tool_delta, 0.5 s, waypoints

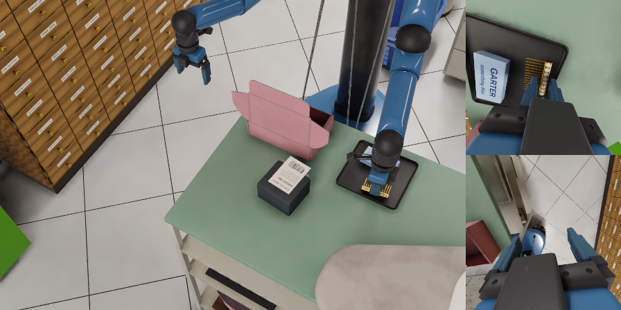R -225 1352 1263, 0 100 0, -85 0 52, 94. L 326 1467 876, 0 100 0, -44 0 -90, 25. Base. Camera 2324, -6 82 57, 100 7 0

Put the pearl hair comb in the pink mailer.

R500500500 L500500517500500500500 B500500500
